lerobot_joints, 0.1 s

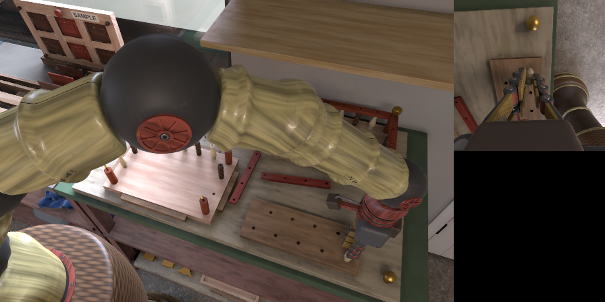R joints 74 36 26 70 0 48 31, 218 -664 902, 0 0 -100, -97 26 0, 12. Torso joints 252. Camera -93 -439 1623, 62 11 -77, 11 -99 -5
{"j1.pos": 74.3, "j2.pos": 36.4, "j3.pos": 26.0, "j4.pos": 69.7, "j5.pos": 0.2, "j6.pos": 47.6, "j7.pos": 30.6, "grip.pos": 9, "t1.pos": 251.8}

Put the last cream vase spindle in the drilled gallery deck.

{"j1.pos": 74.2, "j2.pos": 34.8, "j3.pos": 25.5, "j4.pos": 70.3, "j5.pos": 0.2, "j6.pos": 49.0, "j7.pos": 30.7, "grip.pos": 0, "t1.pos": 251.8}
